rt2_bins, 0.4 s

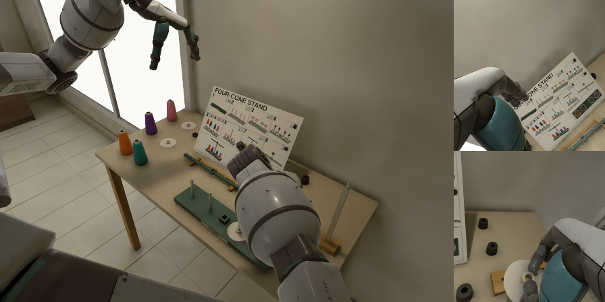R 703 -115 129, 11 17 -98, 88 -48 2, 5, tips 24 39 134, 27 73 135, 9 55 81. L 599 272 480, 0 0 -100, -100 0 0, 119, tips 21 14 152, 30 -130 154, 6 -130 154. Base. Camera 204 -492 789, 49 62 -61, 79 -61 1

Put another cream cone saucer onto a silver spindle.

0 65 96 137 126 127 153 255 128 128 128 128 128 128 128 128 128 128 128 128 128 128 128 0 128 128 128 128 128 128 128 128 128 128 128 128
